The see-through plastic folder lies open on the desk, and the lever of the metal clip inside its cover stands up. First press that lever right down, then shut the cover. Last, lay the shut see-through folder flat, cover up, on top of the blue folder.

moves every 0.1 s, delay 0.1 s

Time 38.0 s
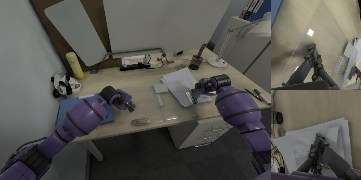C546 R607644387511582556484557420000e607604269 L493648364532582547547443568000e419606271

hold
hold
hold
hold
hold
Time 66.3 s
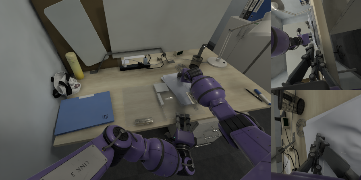C546 R592644423515567573487574434000e590598295 L567646338525500597501600500001e483598283

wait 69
R501491498 L500500500500501501500
R503481494499500500500 L500500500500502501500
R513475484495499501500 L502500501
R524478472491498502500 L505500501
R530485462490497502500 L506500502500500501500
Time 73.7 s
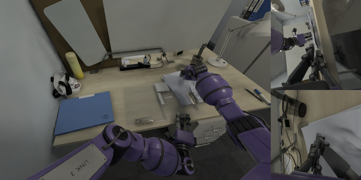C546 R596636418514571569487571431000e595596292 L568646338527500596500600500001e483597284

R528493456490497502500 L506500502
R525498454490497502500 L505500503
R522502453491498502500 L504500503
R518508454492498501500 L503500501
R513513458494497501500
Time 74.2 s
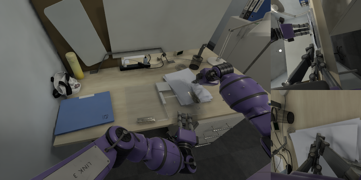C546 R609634394508582557488558419000e613592277 L571646339527500596500600500001e485597282

R508518470496498501500
R504522481497500501500
R501522491498500500500
R501520497
R502519499
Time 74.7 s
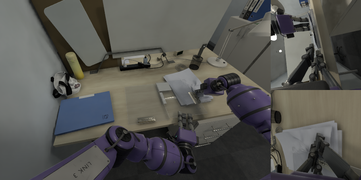C546 R612643383506584554489554416000e618594266 L571646339527500596499600500001e486597283

R502521499
R502519498
hold
R502519499
hold
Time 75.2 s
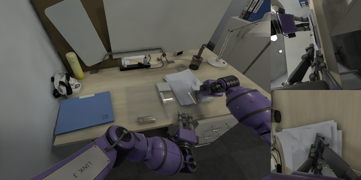C546 R612644383506583555490556417000e617595266 L571646340527500596499600500001e486597283

hold
L498501499
L497501497
L494501495
L491502492
L489502490
L489502489
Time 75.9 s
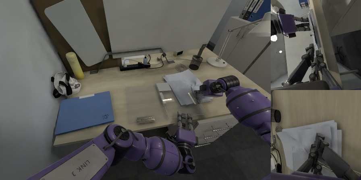C546 R611644383505583555490555417000e617595266 L570646339529500596498600500001e484597284

L489502488
L488503488
L488503489
R508520501497502498500 L488503488e496503499
L489503488
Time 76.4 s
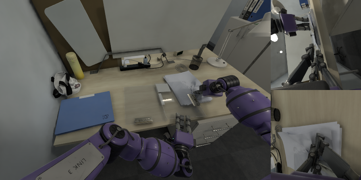C546 R610644383504584555490555417000e617595266 L567645336529500596499600500001e480597286

L489503488
R509520501 L490503490
L489503489
L490503489
L490503490
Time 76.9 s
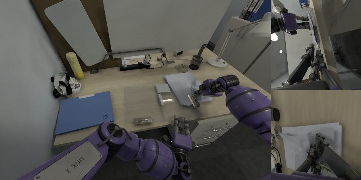C546 R610644383504584554490554416000e617595266 L564645333529500596499600500001e478597287

L492503491
hold
hold
hold
L495503495
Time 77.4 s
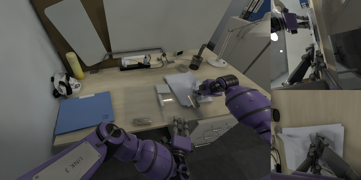C546 R610644383505584554490554416000e617595267 L563645331529500596499600500001e477598287

hold
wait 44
L495503493
L495503491
L495503489
L495503487
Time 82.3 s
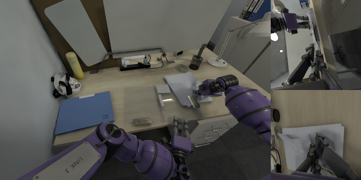C546 R610644383505584554489554416000e617595267 L563645331529500596499600500001e477598286

L495503485
L495503485
L495503484
L495503484
L496503485
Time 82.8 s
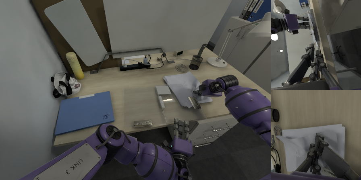C546 R610645383506584553490554416000e617595267 L563645327528500596499600500001e477599285

L495504484
L495503483
L495503486
L495503486e502504495
L495503486e503504495
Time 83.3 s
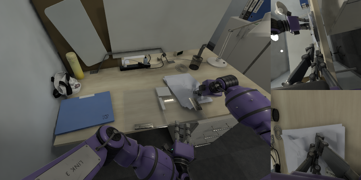C546 R610645383506584553490554416000e617595266 L563645323529500596499600500000e477600284

L496503488
hold
hold
L496503494
hold
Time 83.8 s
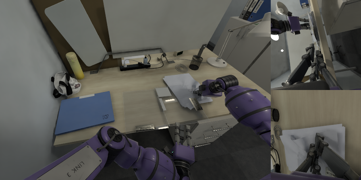C546 R610645383506584553490554416000e617595267 L563645321528500596499600501001e478600284

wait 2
L498503498
L499503502
L501503507
R507517501 L502503512
R506513500 L504502514
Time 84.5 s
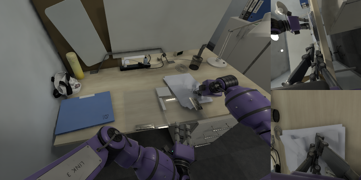C546 R611645383506584554490554416000e617595267 L563646323528500596499600501001e478600284

R504508499 L504501514
R503502499 L503501510
R501495498
R500486499
R500480499
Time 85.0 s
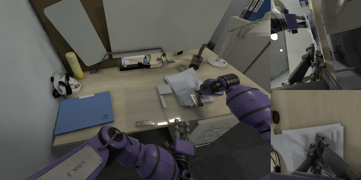C546 R612644382507585552489553416000e617594266 L564646327527500596499600500000e478600283

R500479500
R500483500
R500490501
L500501500
hold
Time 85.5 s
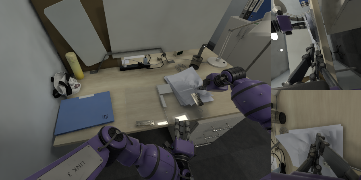C546 R612634382507585552490553416000e620591267 L564646327527500596499600501000e479600283

hold
R500500500
hold
L500500499
hold
hold
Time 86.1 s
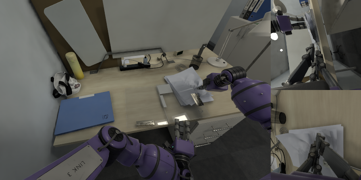C546 R612634383506585552490553416000e620591267 L564646327527500596499600500000e479600283

hold
hold
hold
hold
hold
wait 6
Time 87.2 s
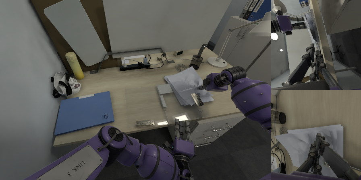C546 R612634383506585552490553416000e620591267 L564646327527500596499600500000e479600283

hold
hold
hold
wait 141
L500500500500500499514
L500500500500500499512
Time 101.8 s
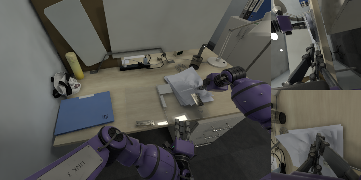C546 R612634383506585552490553416000e620591267 L564646327527500596499600500000e479600283

hold
hold
hold
hold
hold
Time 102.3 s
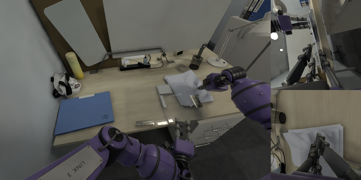C546 R612634382506585552490553416000e620591267 L564646327527500596500600500018e479600283

Le492509494
Le484520486
Le481524480
Le483524477
Le485524474
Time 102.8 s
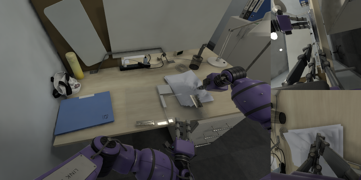C546 R612634382506585552490553416000e620591267 L564646327526500596500600500018e474606278

Le487523472
Le489522470
L501500501e493519472
L505500504501502498500e499509485
L511499507501504497500
